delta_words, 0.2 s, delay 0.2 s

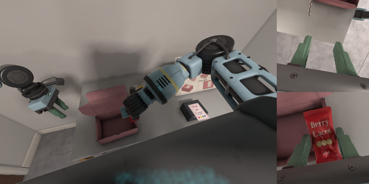R -36 488 277, -12 92 38, 95 -1 33, 46. L -346 406 235, 23 97 -6, 30 -13 -95, 41. Base. Head -17 49. Camera 1415, 0 75 66, 100 0 0

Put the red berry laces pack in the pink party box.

R left 102 down 53 near 31 tipaway 0 close 2 L up 1 tipaway 0 B500500500 E501500
